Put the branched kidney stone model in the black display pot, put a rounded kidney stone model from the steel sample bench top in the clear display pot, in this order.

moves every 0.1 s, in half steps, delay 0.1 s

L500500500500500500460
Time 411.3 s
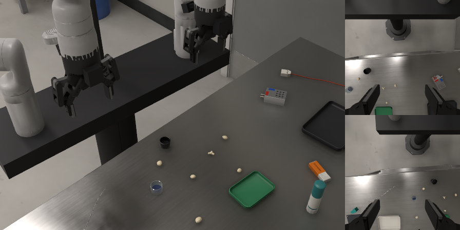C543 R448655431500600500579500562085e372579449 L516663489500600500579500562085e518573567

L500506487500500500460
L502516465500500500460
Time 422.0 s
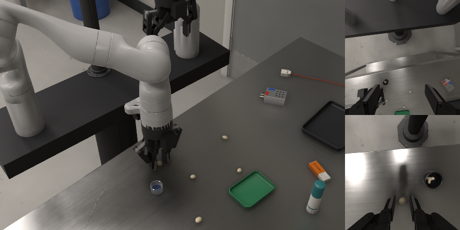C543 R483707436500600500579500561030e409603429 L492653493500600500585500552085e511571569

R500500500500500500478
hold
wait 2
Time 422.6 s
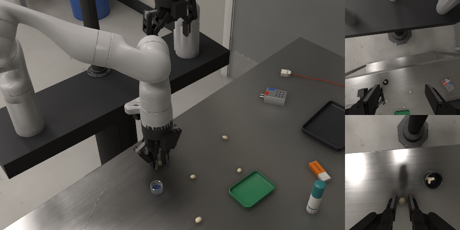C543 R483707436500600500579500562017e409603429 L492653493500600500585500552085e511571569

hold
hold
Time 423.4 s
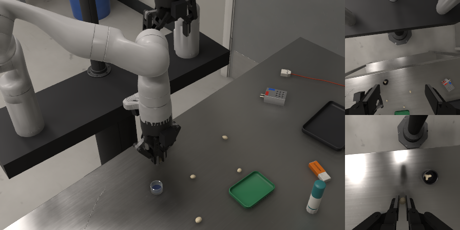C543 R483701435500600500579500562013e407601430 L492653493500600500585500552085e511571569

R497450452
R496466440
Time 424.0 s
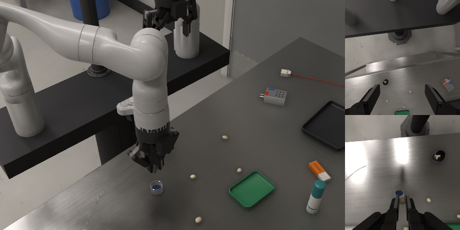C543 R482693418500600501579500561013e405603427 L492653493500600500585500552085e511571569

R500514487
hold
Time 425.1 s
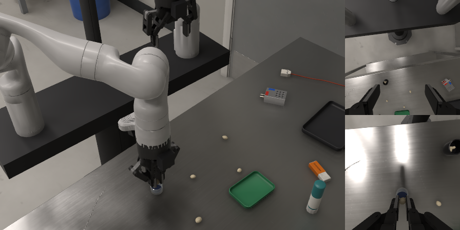C543 R482702416500600501579500561013e406606425 L492653493500600500585500552085e511571569

hold
hold
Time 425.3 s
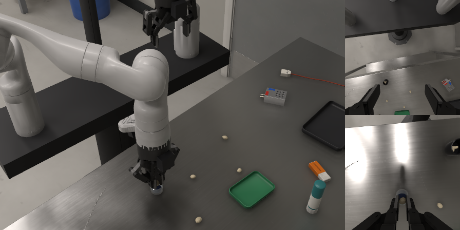C543 R482703416500600500579500561013e406606425 L492653493500600500585500552085e511571569

hold
R500500500
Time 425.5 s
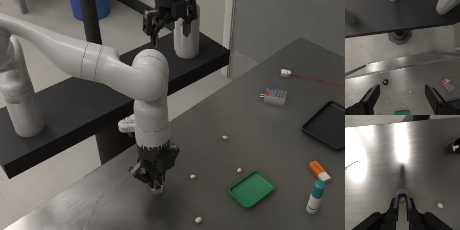C543 R482702416500600500579500561019e406606425 L492653493500600500585500552085e511571569

hold
hold
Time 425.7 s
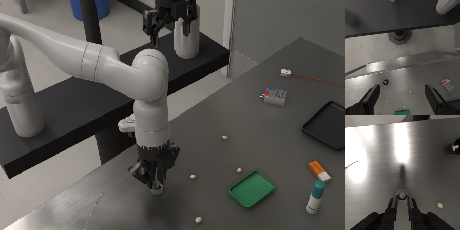C543 R482702416500600500579500561020e406606425 L492653493500600500585500552085e511571569

hold
R497480501e496498500
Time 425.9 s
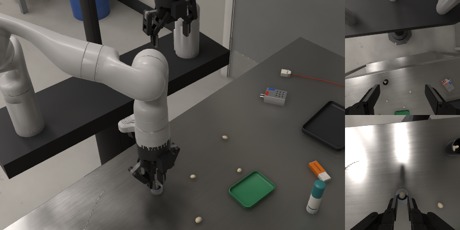C543 R482702416500600500579500561020e406606425 L492653493500600500585500552085e511571569

R496458503
R490436506
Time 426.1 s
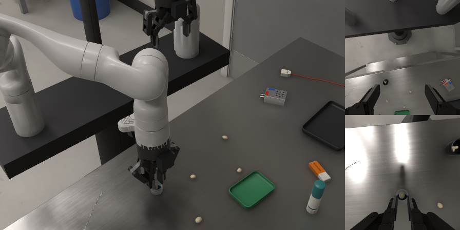C543 R482701417500600500579500562020e405606425 L492653493500600500585500552085e511571569

R481430515502498501540
R471426521502500501540
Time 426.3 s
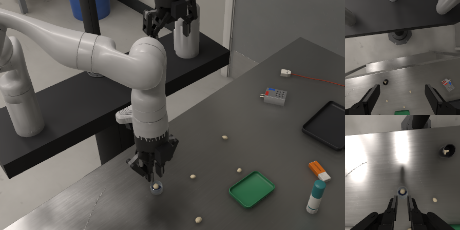C543 R480692418500600500579500562020e402601428 L492653493500600500585500552085e511571569

R466432528500500500540
R462444530500500500540
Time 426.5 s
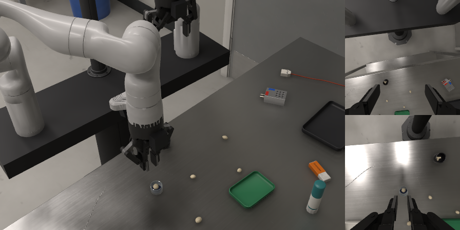C543 R477684420500600500579500562020e398596431 L492653493500600500585500552085e511571569

R462460530502500501540
R468478524502500501540
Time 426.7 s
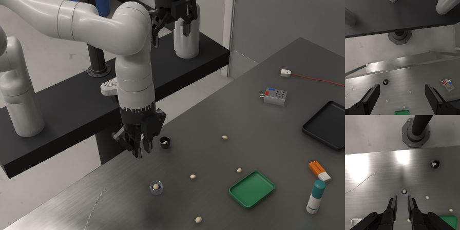C543 R474679423501600500579500562026e396594433 L492653493500600500585500552085e511571569

R474488521500500500540
R486496511500500500533
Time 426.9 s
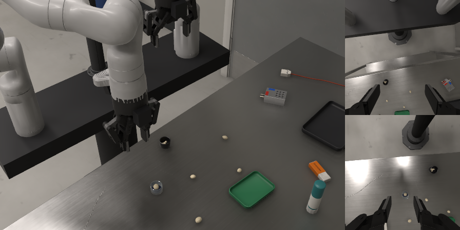C543 R470677426500600500579500562053e392591435 L492653493500600500585500552085e511571569

hold
hold
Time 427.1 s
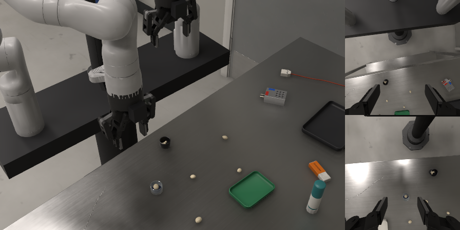C543 R469676427501600500579500562068e390590436 L492653493500600500585500552085e511571569

R500500500
R500500500
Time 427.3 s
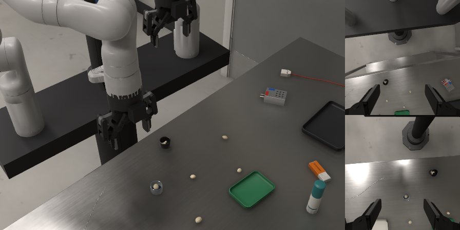C543 R469676427501600500579500562085e390590436 L492653493500600500585500552085e511571569

hold
hold
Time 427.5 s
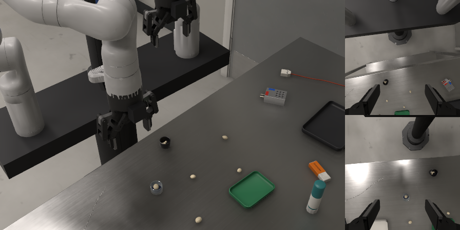C543 R468676427501600500579500562085e390590436 L492653493500600500585500552085e511571569

hold
hold
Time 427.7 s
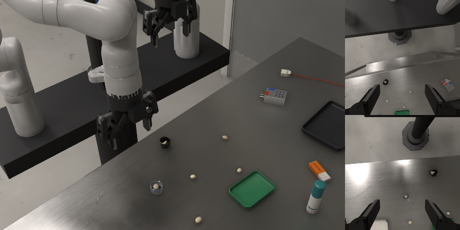C543 R468676427500600500579500562085e390590436 L492653493500600500585500552085e511571569

hold
hold
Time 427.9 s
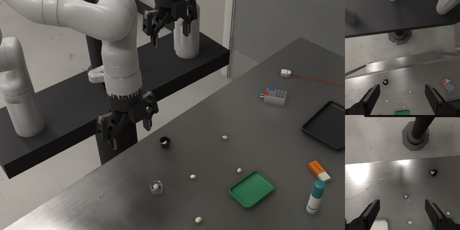C543 R469676427500600500579500562085e390590436 L492653493500600500585500552085e511571569

hold
hold
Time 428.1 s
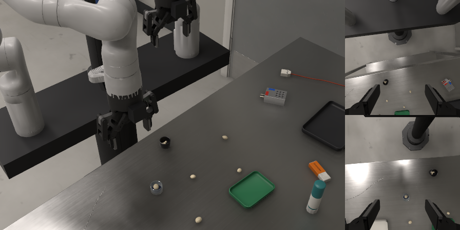C543 R469676427500600500579500562085e390590436 L492653493500600500585500552085e511571569

done
